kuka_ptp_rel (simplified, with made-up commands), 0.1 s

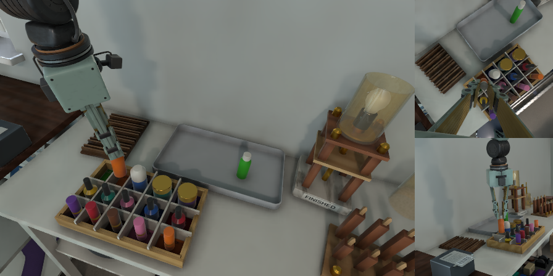R joints -17 31 126 -13 16 39, 654 163 166, 14 -2 -99, -16 -99 0, 22. Torso joints 76. Base. Camera 556 -288 589, 50 55 -67, 79 -61 9

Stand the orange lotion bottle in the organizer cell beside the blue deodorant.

PTP_REL {A1 -0.04, A2 0.60, A3 0.25, A4 -0.77, A5 -0.86, A6 0.82}
GRIP(13.8)
